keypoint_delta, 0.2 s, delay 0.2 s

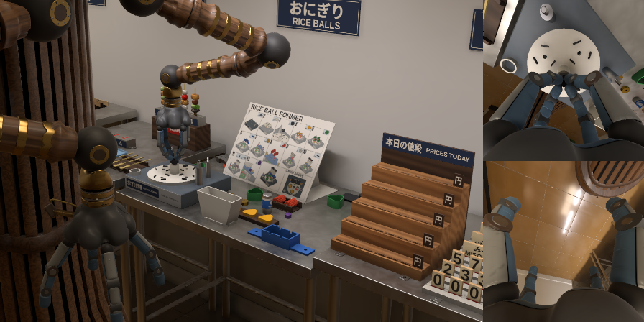R -262 643 1113, 0 100 0, 92 0 39, 195, tips 0 -110 179, 109 0 179, 0 109 179, -109 0 179. L -237 741 2218, 0 100 0, 74 0 68, 14, tips 0 17 179, 16 0 178, 0 -17 179, -16 1 178. Base. Camera 883, 0 33 95, 100 -1 0

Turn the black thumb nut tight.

R500499500t500500500m500500500r500500500 L500507500504499469496499527t500500500i503500502m500500500r498498502 B500500500
